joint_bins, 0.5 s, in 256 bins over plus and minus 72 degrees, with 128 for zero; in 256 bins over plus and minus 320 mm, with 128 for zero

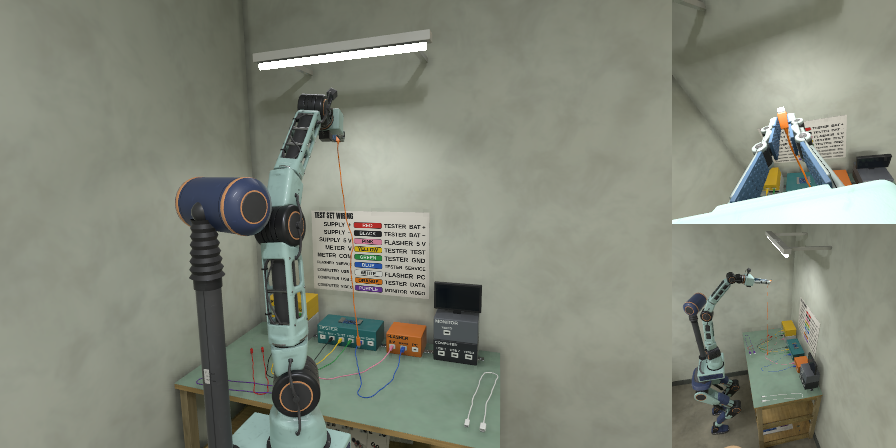R joints 63 -6 58 46 17 60 -6, 532 79 1584, 96 14 -22, 15 -99 0, 15. Torso joints 234. Base. Camera -753 -421 1510, 92 37 -15, 37 -93 -3

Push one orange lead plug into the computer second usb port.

125 130 131 129 119 160 131 0 128 128 128 128
